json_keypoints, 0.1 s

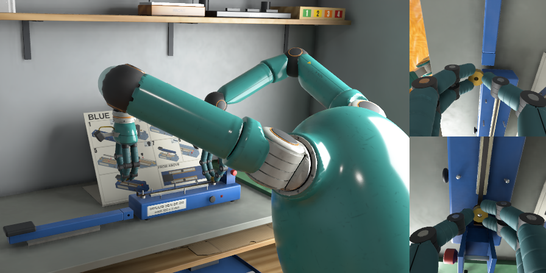R 470 -100 82, 0 -1 -100, 98 -19 0, 8, tips 0 -13 145, 12 12 146, -12 13 146. L 521 223 156, -1 -1 -100, 95 -32 0, 8, tips 0 14 145, 12 -11 146, -12 -12 146. Base. Camera -426 1056 578, 61 -75 -24, -77 -64 2
{"right": {"points": [470.4, -98.1, 202.5, 456.5, -97.0, 82.5, 484.3, -102.4, 82.5], "thumb": [0.0, -13.0, 145.1], "index": [11.5, 11.6, 145.9], "middle": [-11.5, 13.2, 145.9]}, "left": {"points": [522.3, 223.8, 276.0, 534.8, 218.5, 155.9, 508.2, 227.5, 156.0], "thumb": [0.0, 13.8, 144.9], "index": [11.5, -11.0, 145.7], "middle": [-11.5, -11.9, 146.1]}, "base": [0.0, 0.0, 0.000]}

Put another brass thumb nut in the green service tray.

{"right": {"points": [470.9, -97.9, 204.3, 461.3, -99.9, 84.3, 481.3, -99.0, 84.4], "thumb": [0.0, 6.6, 135.0], "index": [11.5, -2.4, 139.5], "middle": [-11.5, -2.0, 139.3]}, "left": {"points": [522.4, 223.8, 275.8, 531.0, 219.9, 155.8, 512.1, 226.3, 155.8], "thumb": [0.0, -5.9, 135.4], "index": [11.5, 3.8, 138.9], "middle": [-11.5, 5.0, 138.2]}, "base": [-0.1, 0.1, 0.000]}
